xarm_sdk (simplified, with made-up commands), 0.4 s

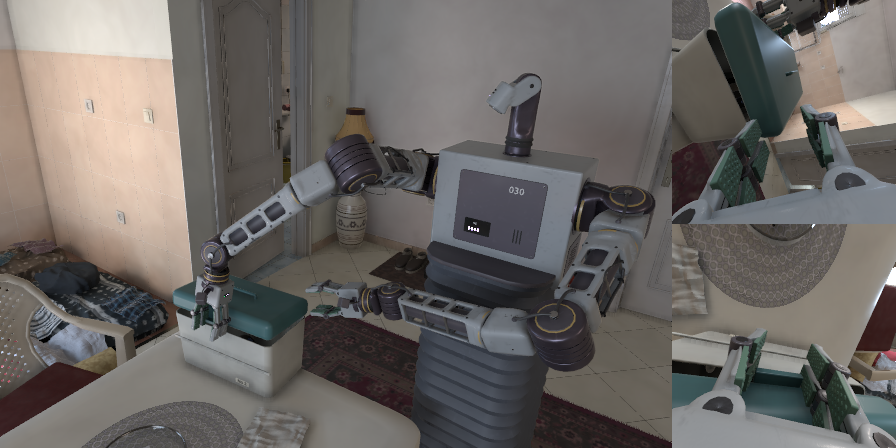R 574 -564 899, 11 -15 -98, 12 -98 16, 55. L 346 -379 951, 15 -95 -27, -1 -27 96, 54. Camera 1217 334 1612, -74 -56 -36, -61 79 3
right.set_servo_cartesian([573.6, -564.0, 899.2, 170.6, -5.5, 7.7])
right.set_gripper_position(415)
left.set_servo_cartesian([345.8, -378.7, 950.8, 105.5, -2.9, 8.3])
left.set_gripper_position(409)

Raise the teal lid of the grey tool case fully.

right.set_servo_cartesian([569.8, -555.1, 910.3, 171.0, -8.2, 9.9])
right.set_gripper_position(341)
left.set_servo_cartesian([380.8, -366.7, 941.1, 96.2, -11.2, 14.5])
left.set_gripper_position(614)
